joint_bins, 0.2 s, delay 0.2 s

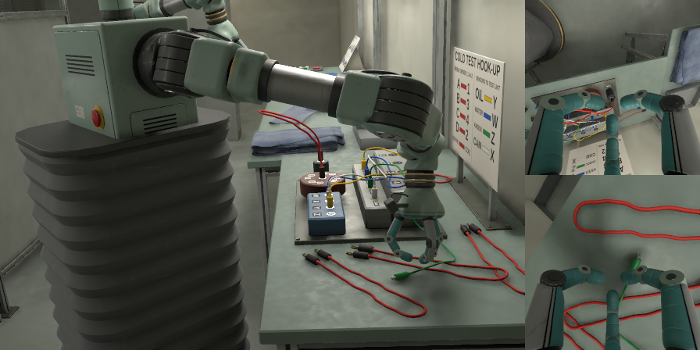R joints 69 59 -97 92 108 -101 7, 399 -437 44, -25 -19 -95, 45 85 -29, 25, tips 0 -20 133, 17 11 132, -18 11 132. L joints 106 56 -84 116 134 -122 -8, 475 289 380, 26 5 -97, 33 94 13, 25, tips 0 21 133, 18 -11 133, -18 -10 132. Torso joints 467. Base. Camera -430 -1073 561, 56 77 -29, 79 -60 -8

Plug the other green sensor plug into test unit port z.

131 111 117 106 142 114 155 46 128 128 128 128 128 128 128 128 128 128 128 128 128 128 128 128 46 128 128 128 128 128 128 128 128 128 128 128 128 128
